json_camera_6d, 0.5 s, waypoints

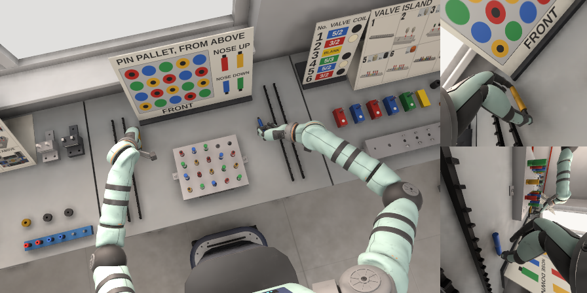R 155 -70 1106, -24 -45 86, -94 33 -9, 14, tips 12 21 105, 12 58 106, 5 37 62. L -284 -19 1106, -1 26 97, 18 95 -25, 45, tips 13 -1 105, 12 -79 106, 6 -37 54. Base. Camera 1088, 0 -26 -97
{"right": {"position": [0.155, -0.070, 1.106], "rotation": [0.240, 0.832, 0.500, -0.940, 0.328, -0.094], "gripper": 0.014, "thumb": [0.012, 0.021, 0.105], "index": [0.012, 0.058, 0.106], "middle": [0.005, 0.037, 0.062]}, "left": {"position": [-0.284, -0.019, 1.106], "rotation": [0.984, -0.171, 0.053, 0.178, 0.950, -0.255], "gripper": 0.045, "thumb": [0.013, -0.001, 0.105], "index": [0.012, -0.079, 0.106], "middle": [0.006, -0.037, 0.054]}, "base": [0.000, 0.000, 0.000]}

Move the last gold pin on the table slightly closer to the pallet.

{"right": {"position": [0.154, -0.066, 1.119], "rotation": [0.241, 0.832, 0.500, -0.940, 0.328, -0.094], "gripper": 0.014, "thumb": [0.012, 0.021, 0.105], "index": [0.012, 0.058, 0.106], "middle": [0.005, 0.037, 0.062]}, "left": {"position": [-0.284, -0.017, 1.114], "rotation": [0.984, -0.171, 0.052, 0.178, 0.950, -0.255], "gripper": 0.030, "thumb": [0.014, -0.007, 0.106], "index": [0.012, -0.073, 0.106], "middle": [0.006, -0.038, 0.054]}, "base": [0.000, 0.000, 0.000]}
